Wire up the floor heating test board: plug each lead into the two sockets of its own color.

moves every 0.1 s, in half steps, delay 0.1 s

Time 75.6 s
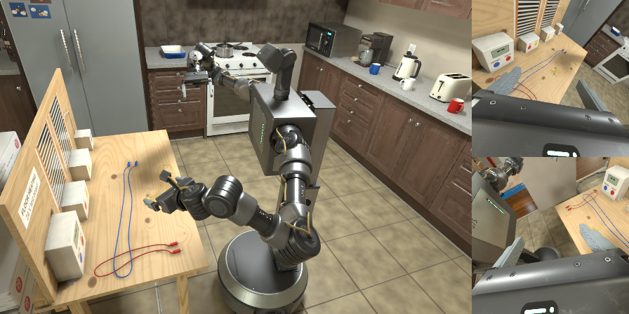C535 R466639567516551415401510487110e477645670 L451658425440544567568483571110e548657377

hold
B500500505
B500500518
L502500498 B500500536
B500500551
R501498494 B500500562
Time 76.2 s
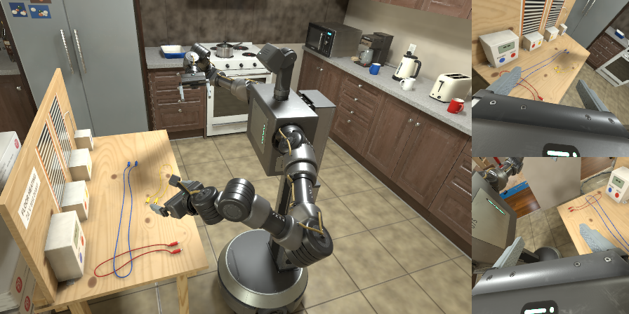C535 R464639560522551417402510480110e470645665 L460658417436544563563483576110e556657376

L502500496 B500500566
R500500498 B500500566
B500500561
B500500551
B500500537
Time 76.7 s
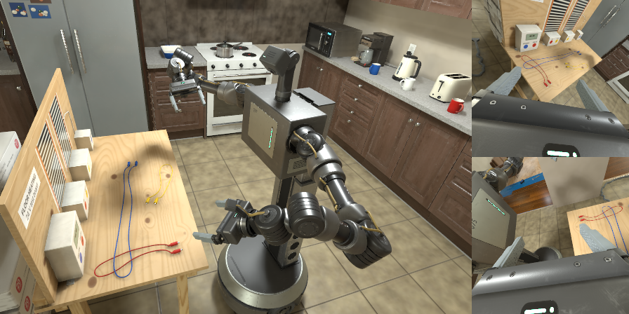C535 R461639534541551424410510458110e442645638 L491658395423544546543483588110e595657378

R500500502 B500500519
R500500504 L498500504 B501500508
R499500506 L495498505 B505500511
B509500524
L498502496 B514500538
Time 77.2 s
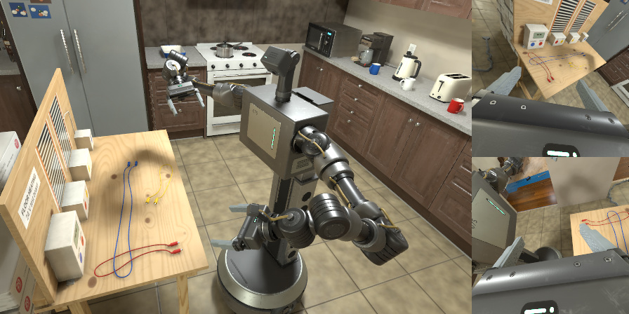C535 R461639527546551427413510452110e434645628 L500657390420544540537484591110e607657381

R499500492 B518501550
L503502492 B521501559
R500500496 B524501566
L502500500 B527502571
B528502575
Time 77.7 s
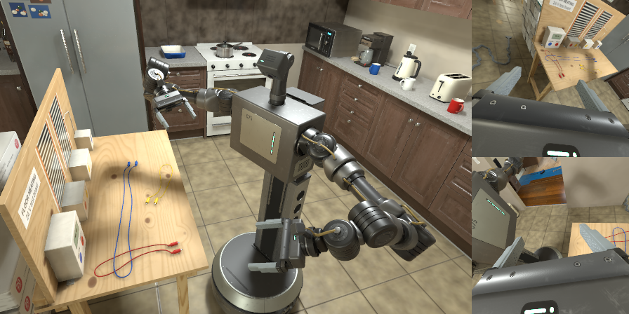C535 R456639498560551439425510435110e411645595 L524658373413544523517483597110e628657385

L502502498 B528502576
B528502576
B527502574
B526502570
B523502562
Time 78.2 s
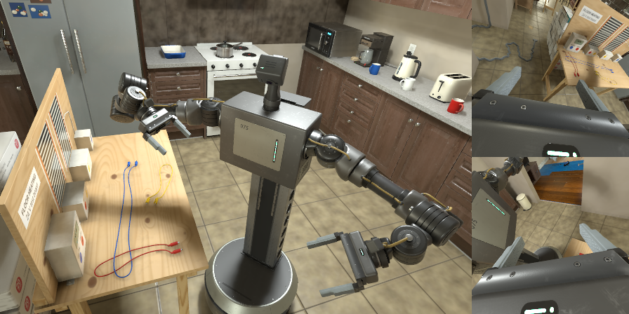C535 R460639459575551458447510416110e389645539 L560658358410544498489483598110e657656400

L498498502 B520501554
B516501542
B512501532
L498498504 B508501522
R498500504
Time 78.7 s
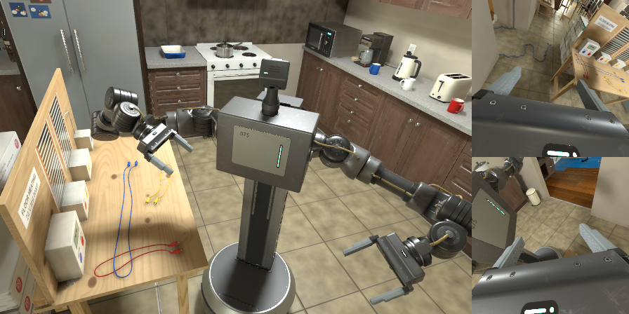C535 R467639437581551472461510408110e383645500 L583658354412544482473483595110e672657413

R497500506 L496498502
hold
hold
R500500498
L502502498
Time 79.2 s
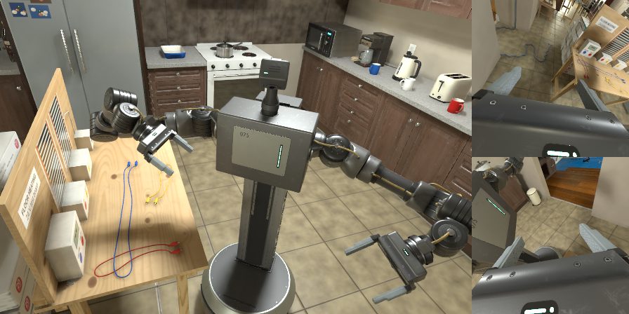C535 R467639437581551472462510408110e383645498 L583658354412544482472483595110e673657414

hold
hold
hold
R496518502500492504460
R492540503497484508460
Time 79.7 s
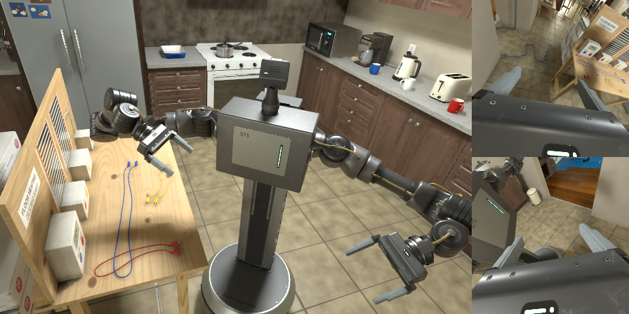C535 R467639437581551472462510408110e383645498 L583658354412544482472483595110e673657414

R485564504497476510460
R479580506496470514460
R477590507496466516460e499496494
R477594507496464518464e502478496
R477596509494464517500e498470496
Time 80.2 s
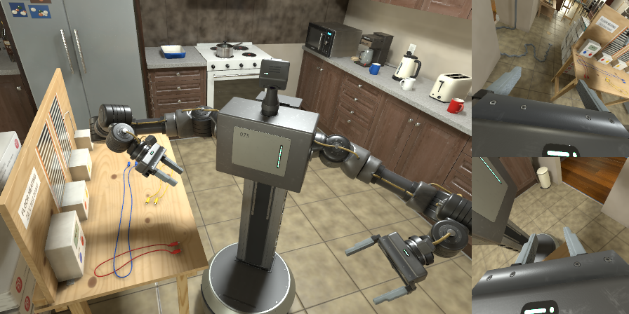C535 R462658438580559491486504401044e383647496 L583658354412544482472483595110e673657414

R475600509494462517500e504468484
R471606507494464515500e503474478
R469610504496466516500e506476468
R469614506496470516500e510480469
R469616506496472516500e508486465
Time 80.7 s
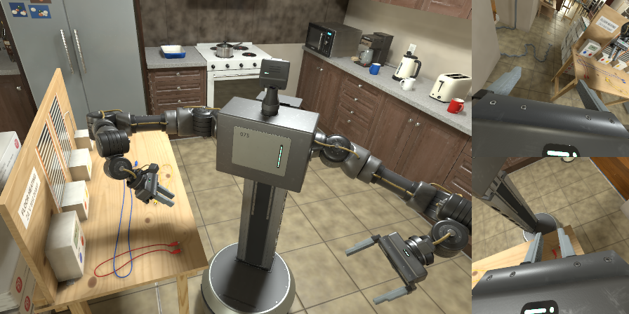C535 R455686440571570513518500402030e384640492 L583658354412544482472483595110e673657414

R469616506496476514500e510502465
R471614505497480510500e512508465
R469614504497480510500e511518463
R471610503497482510500e515526461
R483602506497486508500
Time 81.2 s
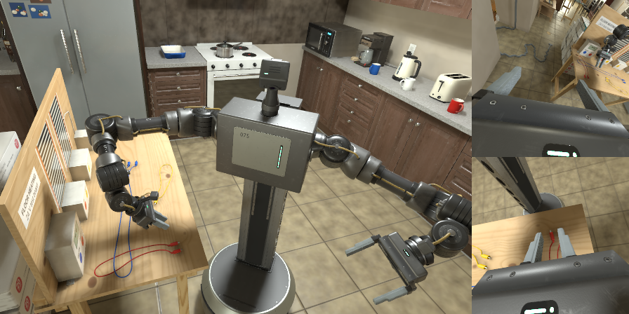C535 R447716441560577524538500407030e387641483 L583658354412544482472483595110e673657414

R497590508497490506500e512526471
R507570509
R513548508
R509526505
hold
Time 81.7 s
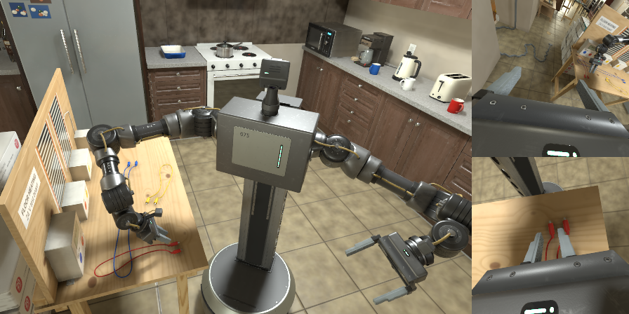C535 R448735443556579527543500410030e390649476 L583658354412544482472483595110e673657414

hold
hold
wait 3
R507512505
R515526508
R519534510
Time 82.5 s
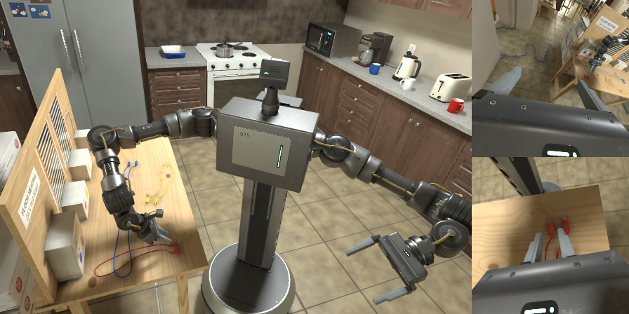C535 R448736443556579526543500410030e390650476 L583658354412544482472483595110e673657414

R517534508
R511528507
R507524505500500502500
R506522503
R504518502
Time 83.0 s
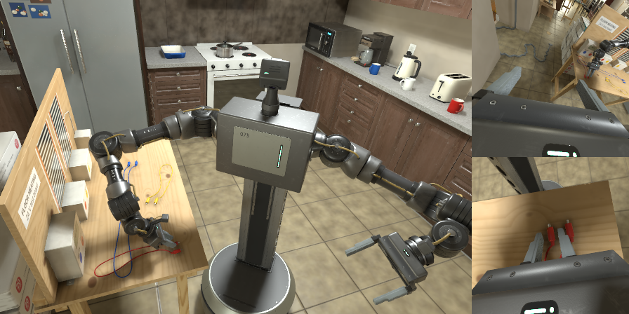C535 R452744445555579527543500410030e391655475 L583658354412544482472483595110e673657414

R500512502
R500504500
hold
R500500500500500500470
hold
hold
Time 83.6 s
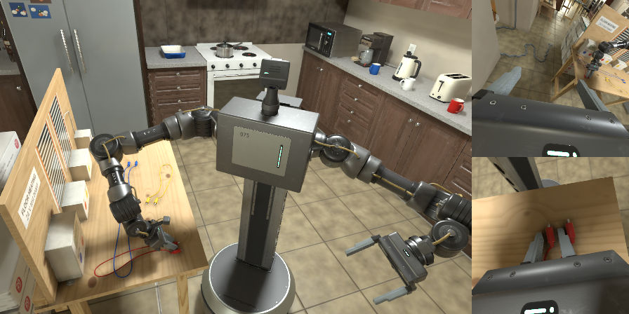C535 R453746445555579527543500410030e392657475 L583658354412544482472483595110e673657414

hold
hold
hold
R500496500
R500478498500508500500
R500456498500516500500
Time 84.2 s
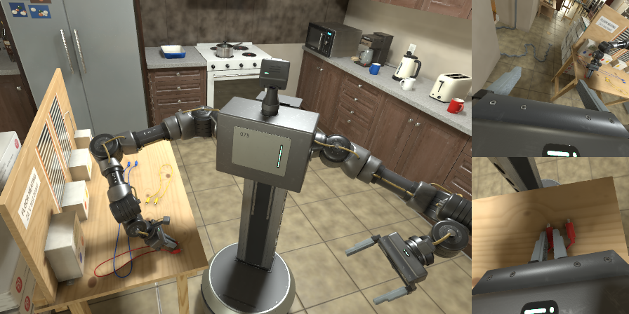C535 R452746445555579527543500410012e392656475 L583658354412544482472483595110e673657414

R498440498500526500500
R494436497500534500500
R487452494500538498500
R479470493500538498500
R475480493500540500500
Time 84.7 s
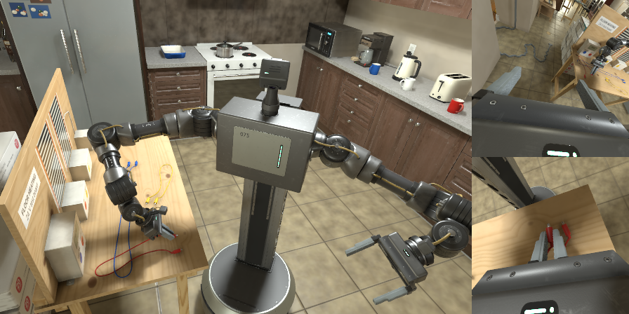C535 R451733444560579513520500402012e386651488 L583658354412544482472483595110e673657414

R475482493498540500500
R474484495498540500500
R472484495500540500500
R472484495500540500500
R472484495500538500500
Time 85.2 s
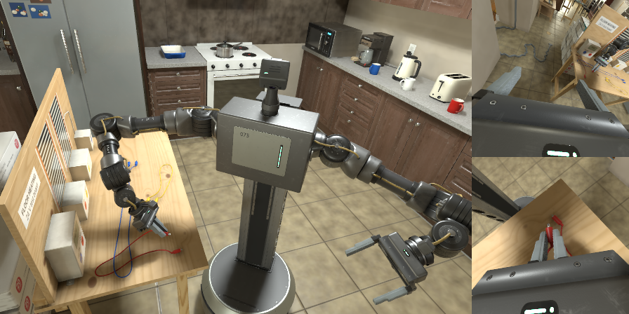C535 R444728443560579490484500401012e382650505 L583658354412544482472483595110e673657414

R472484495500538500500
R470482494500540500500
R470484494498540500500
R470486496498540500500
R470488496500540500500
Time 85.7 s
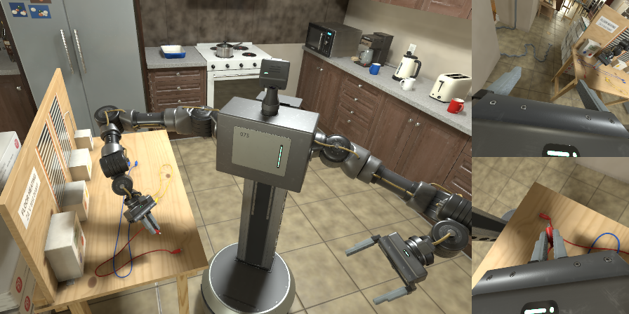C535 R437724441553579470450500413012e381649519 L583658354412544482472483595110e673657414

R470488496500540500500
R470488494500540500500
R470490496500540500500
R470492496500540500500
R468496498498540500500
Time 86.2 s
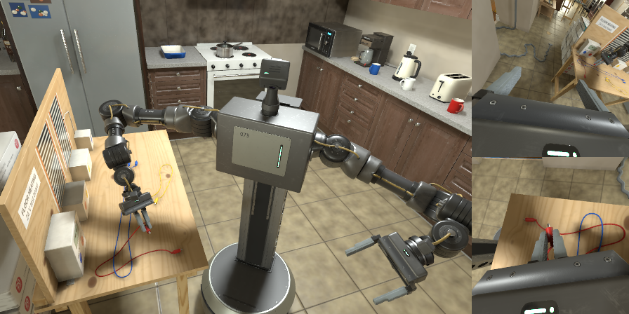C535 R429721440539579453422500437012e382648529 L583658354412544482472483595110e673657414

R468496496498538500500
R468498498500540500500
R470498498500540500500
R470500498500540500500
R470502498500538500500
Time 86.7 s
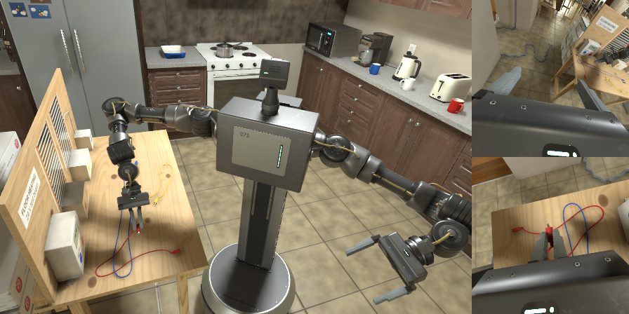C535 R421720440519579441405500469012e383647535 L583658354412544482472483595110e673657414

R470504500500538502500
R468506500500540502500
R470508500500540500500
R470510500500540500500
R470510500500540500500e497502473
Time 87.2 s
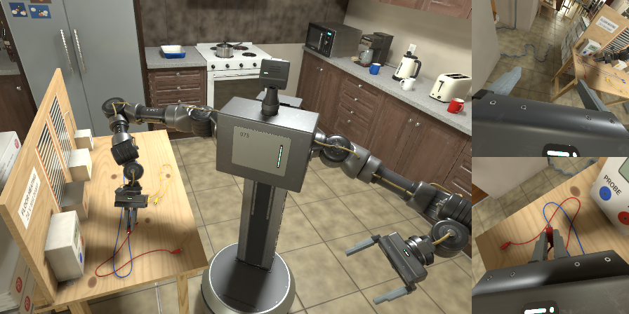C535 R413721440497579438400500504012e383648534 L583658354412544482472483595110e673657414

R469510502500540500500e494496469
R469512502500540500500e494498463
R471514503500538500500e497506459
R469516502502540500500
R469516502502540500500
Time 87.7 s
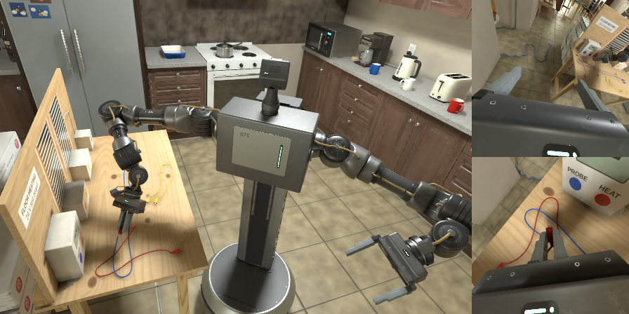C535 R405724440476579443408500539012e382648527 L583658354412544482472483595110e673657414

R471514505500540500500
R471516505500540502500
R471516505500540502500
R471516505502542500500
R471514505502542500500e512484403
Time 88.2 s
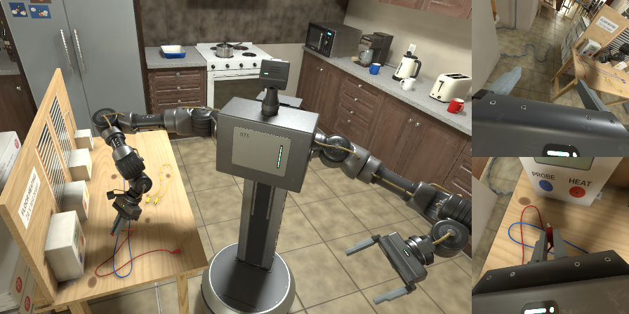C535 R397728441457578455427500569012e382649509 L583658354412544482472483595110e673657414

R471514505502542500500e516470401
R471514507500540500500e517464413
R471514507500538500500e518482434
R469512502500534500500e514492453
R458514495502524500500
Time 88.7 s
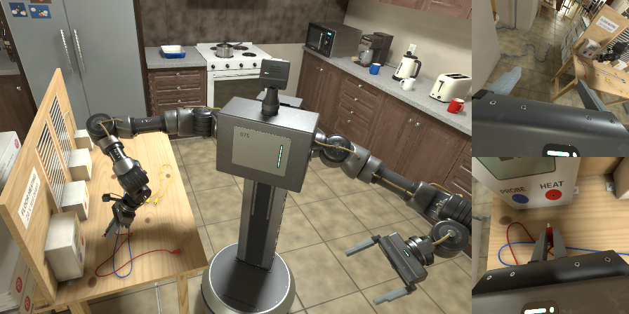C535 R390732442445579473456500590012e385644488 L583658354412544482472483595110e673657414

R449512488500512500500
R449510488500504500500
R457508489
R475504491
hold
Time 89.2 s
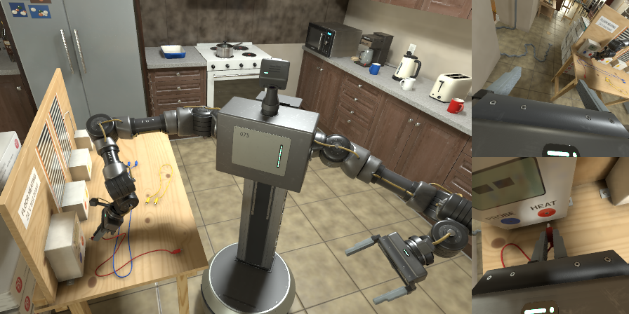C535 R378735440441579480467499594012e385645490 L583658354412544482472483595110e673657414

hold
hold
R500500502
hold
hold
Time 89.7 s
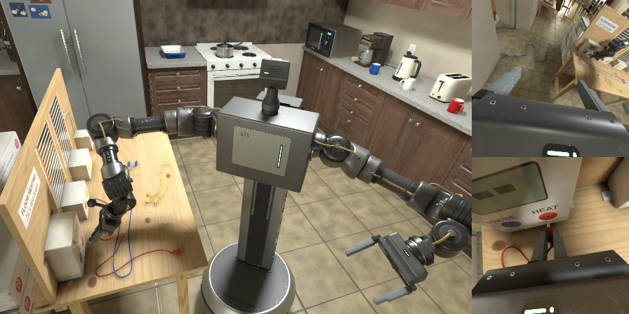C535 R377735439442579480467500594012e384645491 L583658354412544482472483595110e673657414

hold
R492500499
R484502498
R480502498
R482500496
R481500494
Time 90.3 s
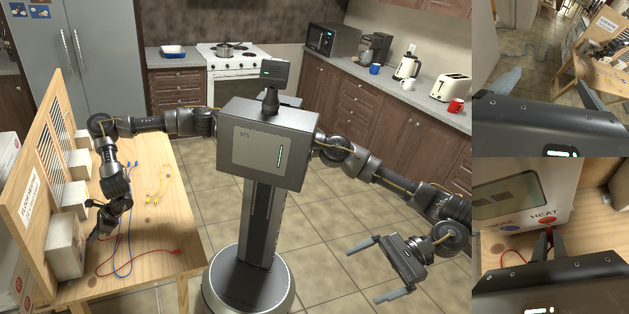C535 R374736439442579480467500594012e384645493 L583658354412544482472483595110e673657414

R479500493
R477500493
R473500493
R477500493
hold
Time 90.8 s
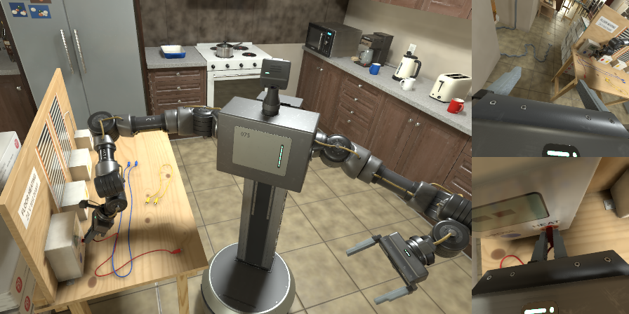C535 R371736438443580480466500594012e383645495 L584658354412544482472483595110e673657414

R484500496
R492500499
R498500500
R503500504 L496500500
R504500502 L500500500
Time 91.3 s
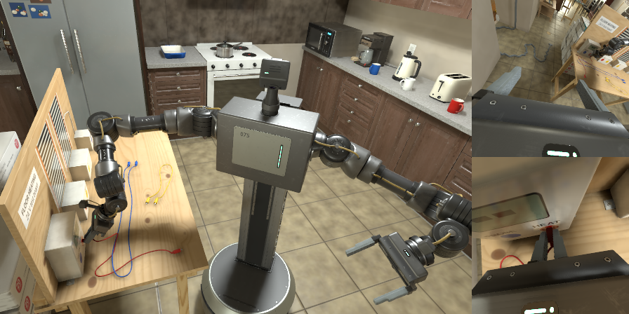C535 R371736438442579480467500594012e384645495 L583658354412544482472483595110e673657414

hold
hold
hold
R503500504500500500518
hold
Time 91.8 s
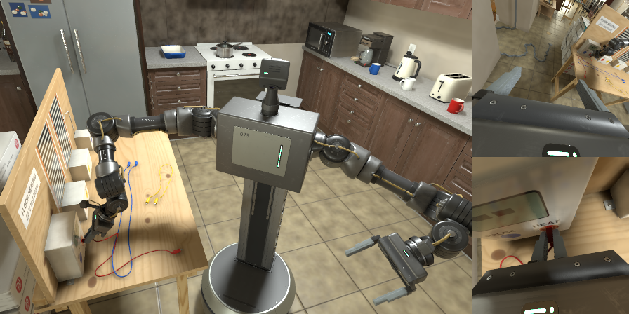C535 R371736438441578479467500594012e384645495 L583658354412544482472483595110e673657414

hold
hold
R502496500
R514482502500496498500
R527464507500488500500
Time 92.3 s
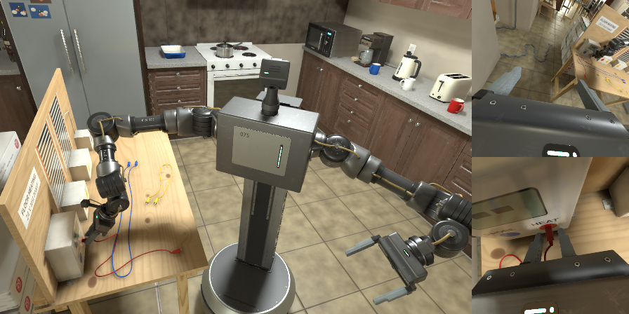C535 R372735438442578479466500594030e384645495 L583658354412544482472483595110e673657414

R547444512500480500500
R557434513500472500500e495464528
R554450507500466500500
R544474499500462500500
R535492492502460500500
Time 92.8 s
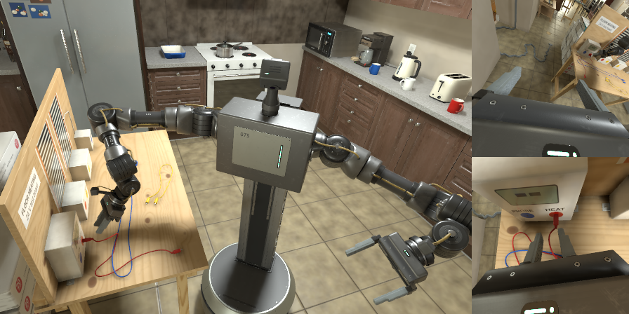C535 R384722440448578466446500584030e382639501 L583658354412544482472483595110e673657414

R531498490500460500500
R529500489500462500500
R531498492500460498500
R533498492500460498500
R533500492498460500500
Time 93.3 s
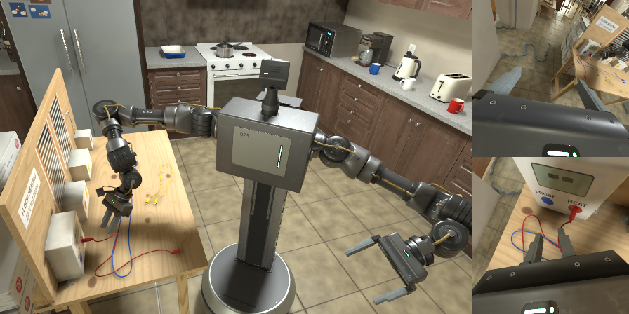C535 R392722438463579451420500560030e381642516 L583658354412544482472483595110e673657414

R533500490498460500500
R531500492500460498500
R533498492500460498500
R533500494498460500500
R533500494498460500500
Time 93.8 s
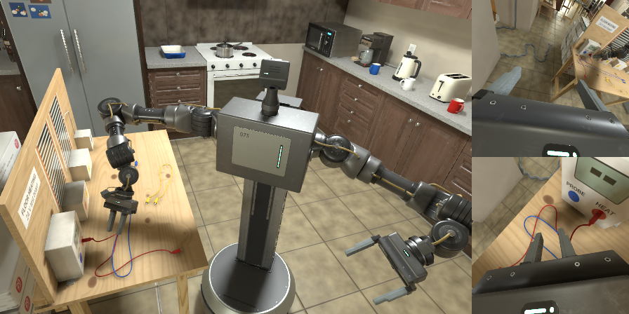C535 R401721435483579441404500528030e382645527 L583658354412544482472483595110e673657414

R533500494500460500500
R533500494500460500500
R533500494500462500500 L500500500
R533500496500462498500
R533500496500460498500
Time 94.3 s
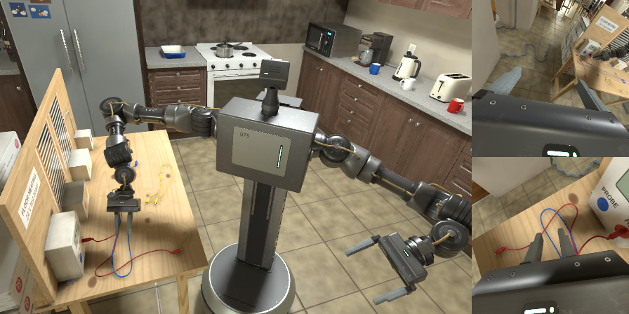C535 R410722434505579438400500492030e382645531 L583658354412544482472483595110e673657414

R531502496500460500500
R533502496500460500500e496494483
R533502496500462500500e496492479
R533500496500462500500
R531502498500462500500
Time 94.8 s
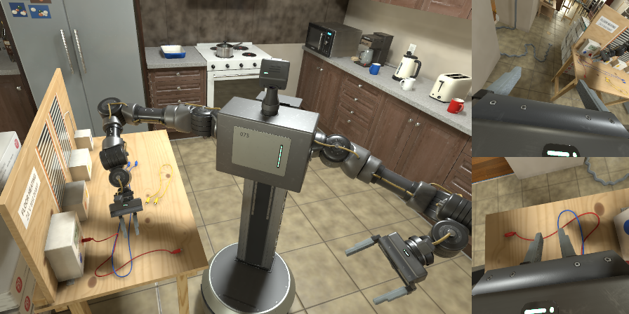C535 R418722433526579444409500458030e382645527 L583658354412544482472483595110e673657414

R530502500500460500500
R530504500500460500500
R530502500500460498500
R530502500500460498500
R528502499500460500500
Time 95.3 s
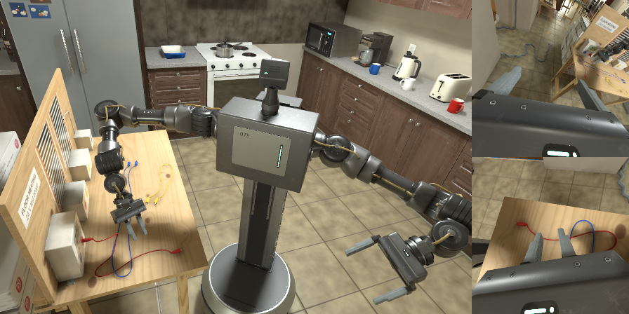C535 R426722432545578457430500429030e381644520 L583658354412544482472483595110e673657414

R528504499500462500500
R528504499500462500500e502488450
R528504501500460500500
R526502499500462500500
R526504501500462500500
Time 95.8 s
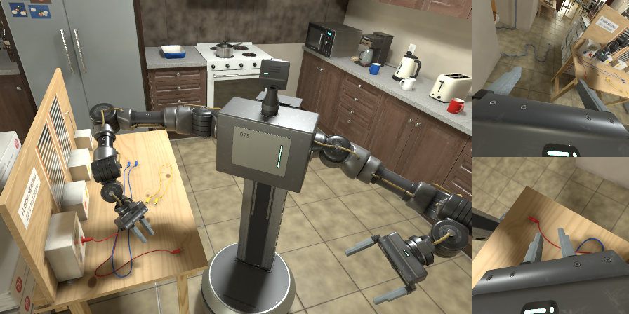C535 R433723432557578475459500409030e382642508 L583658354412544482472483595110e673657414

R526504501500460500500
R526504501500460500500
R526504501500462500500
R526504501500462500500
R524504501500462500500
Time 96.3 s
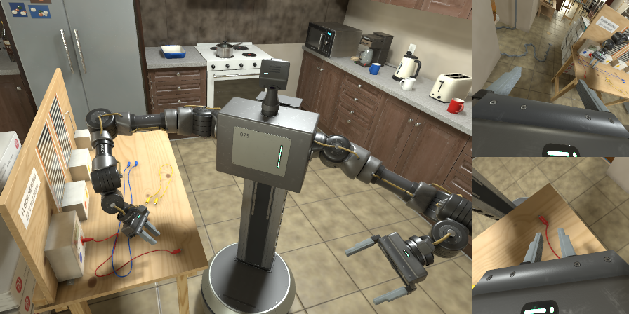C535 R440725432562578496494500400030e384641493 L583658354412544482472483595110e673657414

R524504503500460502500
R524504503500460502500
R524504501500460500500
R522506501500464500500
R526520505500468500500
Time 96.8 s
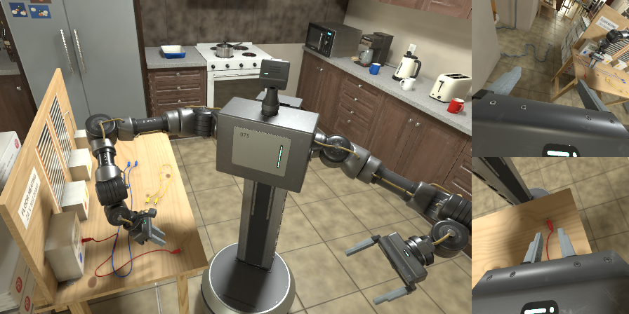C535 R447726433559578518529500404030e390638476 L583658354412544482472483595110e673657414

R527534507500474500500
R523542509e520516466
R517540506500496500500
R509526505
hold
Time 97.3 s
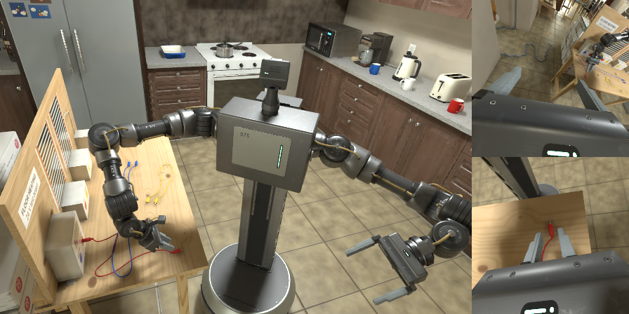C535 R452735434556578527543500410030e396641466 L583658354412544482472483595110e673657414

hold
hold
hold
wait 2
R505514505
R513526508
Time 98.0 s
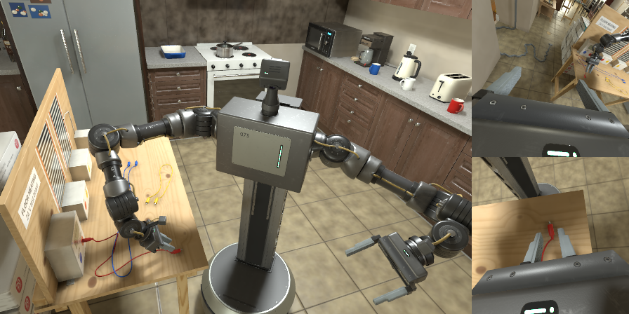C535 R452735434556578526543500410030e396642465 L583658354412544482472483595110e673657414

R517534510502500502500
R515534508
R511530507
R505526505
R503522504
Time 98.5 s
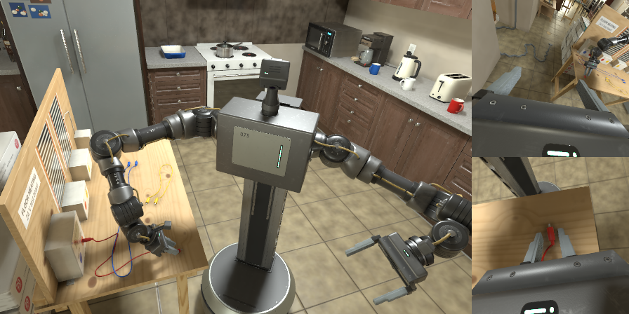C535 R456743436555579527543501410030e397647464 L583658354412544482472483595110e673657414

R504518502
R502510500
hold
hold
R500502500500500500470
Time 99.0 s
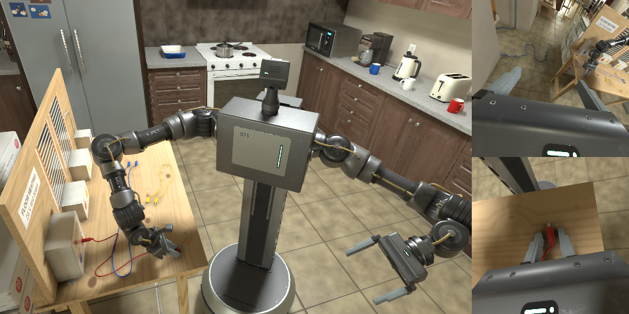C535 R457746437555579527543501410030e398649463 L583658354412544482472483595110e673657414

hold
hold
hold
hold
hold
R500490502500504500500
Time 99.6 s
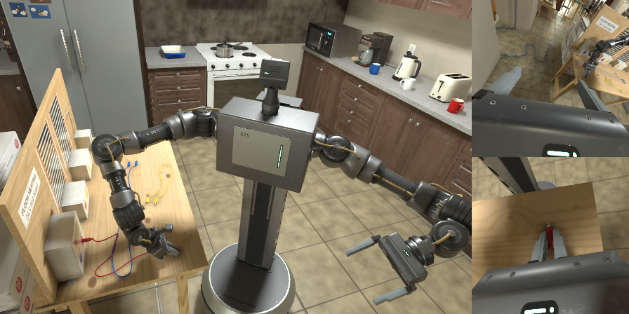C535 R457746437555579527543500410012e398650463 L583658354412544482472483595110e673657414

R500468500500512500500
R498446500500522500500
R494434501500530500500
R485440506500534500500
R474456513500538500500
